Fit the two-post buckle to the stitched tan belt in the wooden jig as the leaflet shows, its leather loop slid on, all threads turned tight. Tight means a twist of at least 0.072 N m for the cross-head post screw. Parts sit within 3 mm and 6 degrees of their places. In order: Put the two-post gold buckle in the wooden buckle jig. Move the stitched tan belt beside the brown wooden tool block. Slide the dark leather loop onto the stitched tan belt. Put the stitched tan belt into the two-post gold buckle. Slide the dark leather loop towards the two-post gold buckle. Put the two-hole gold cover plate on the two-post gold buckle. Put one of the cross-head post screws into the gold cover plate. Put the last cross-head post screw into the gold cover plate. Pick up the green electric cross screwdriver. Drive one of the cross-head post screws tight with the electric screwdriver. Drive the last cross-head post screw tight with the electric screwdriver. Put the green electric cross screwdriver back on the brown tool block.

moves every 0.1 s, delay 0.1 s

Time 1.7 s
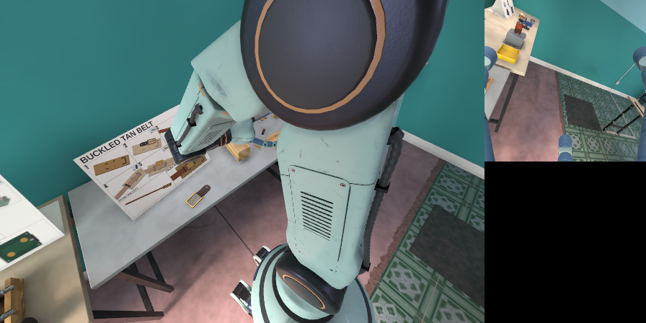C550 R523575355586508551550503414142t500418647i571541647m429541647e517508287 E453550

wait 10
B501499500
B502495498
B504490496
B507484495
B509479494
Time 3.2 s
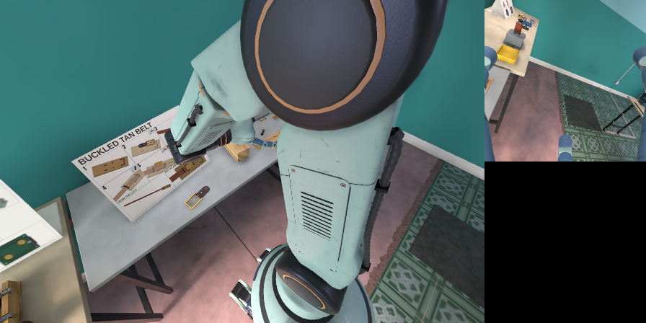C550 R523575355586508551550503414142t500418647i571541647m429541647e517508287 E453550

B510475492
B512472491
B513469490
B514466489
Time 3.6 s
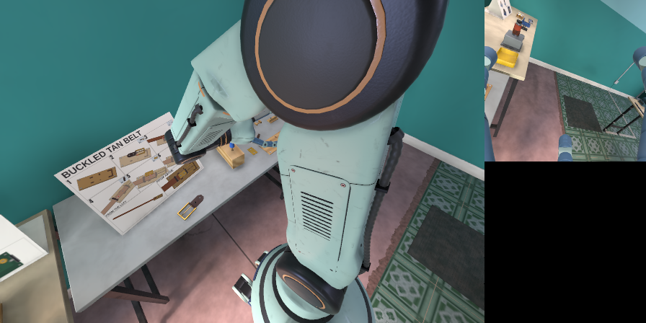C550 R523575355586508551550503414142t500418647i571541647m429541647e517508287 E453550

B515464488
B516464488
B516463488
B515464488
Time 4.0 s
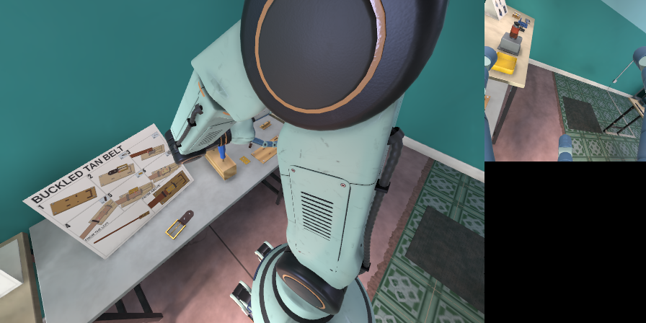C550 R523575355586508551550503414142t500418647i571541647m429541647e517508287 E453550

B515465488
B514467489
B513469490
B512472491
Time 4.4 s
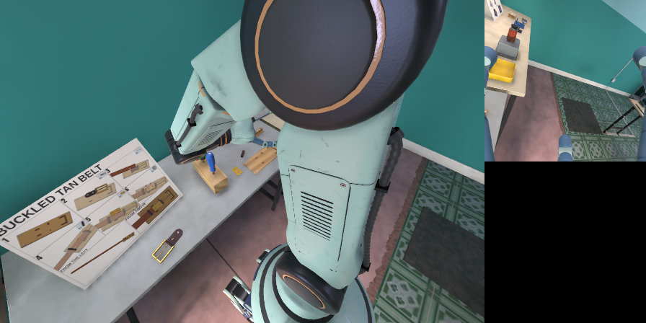C550 R523575355586508551550503414142t500418647i571541647m429541647e517508289 E453550

B510476492
B508481494
B506485495
B504490496
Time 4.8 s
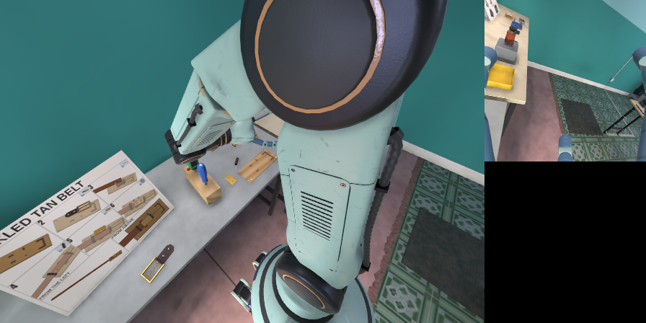C550 R523575355586508550550503414142t500418647i571541647m429541647e517508287 E453550

B502495498
hold
hold
hold
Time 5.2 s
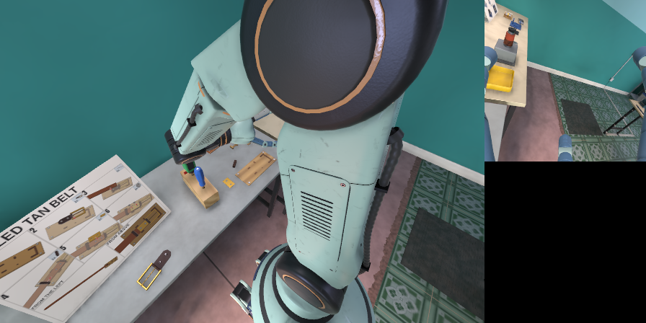C550 R523575355586508550550503414142t500418647i571541647m429541647e517508287 E453550

hold
R497507499497500502500t500502500i498499500m502499500
R494517496494500504500t500512500i490494500m510494500
R488530492489500508500i490494500m510494500
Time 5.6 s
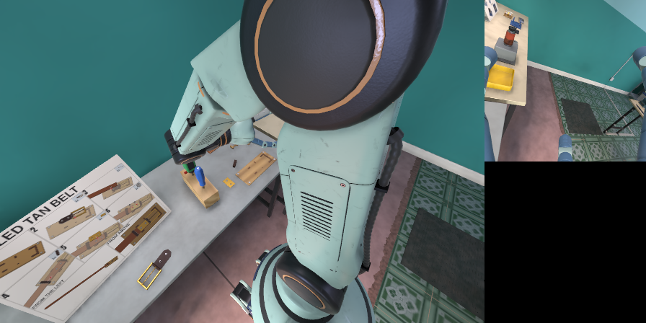C550 R522577355586511550551501414142t500419647i569540647m431540647e516509287 E453550

R482540488485500511500t500510499i491495499m509495499
R478546483482500513500t500507499i491495499m509495499
R475547480482500514500t500506500i490495500m510495500
R473545477482500515500t500506500i489494500m511494500
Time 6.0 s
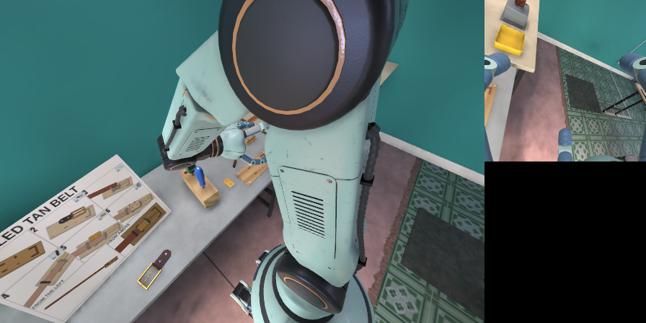C550 R514596349582535545551490415115t500433646i556533646m444533646e511510289 E453550

R471542474483501515500t500506500i489494500m511494500
R469540471483501515500t500507500i490494500m510494500
R468537470484501516500t500508500i490494500m510494500
R466534468484501516500t500508500i491494497m509494497
